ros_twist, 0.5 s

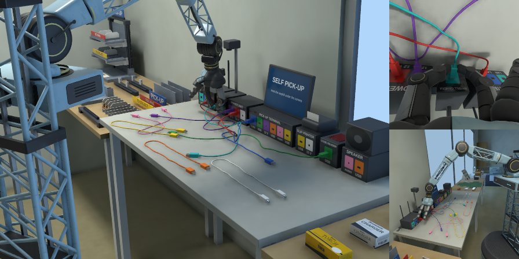R 912 -42 51, 21 7 -98, 32 94 13, 9, tips 0 -18 174, 30 126 156, 0 14 177, -30 126 156. Base. Camera -932 -1194 705, 78 53 -33, 55 -83 -4

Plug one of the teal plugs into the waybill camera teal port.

twist: {linear: {x: -0.002, y: 0.002, z: 0.001}, angular: {x: 0.00, y: 0.00, z: -0.01}}
gripper: {position: 0.001}
thumb: {thumb_x: 0.000, thumb_y: 0.000, thumb_z: 0.000}
index: {index_x: 0.000, index_y: 0.000, index_z: 0.000}
middle: {middle_x: 0.000, middle_y: 0.000, middle_z: 0.000}
ring: {ring_x: 0.000, ring_y: 0.000, ring_z: 0.000}
cmd_vel: {linear: {x: 0.000, y: 0.000}, angular: {z: 0.000}}
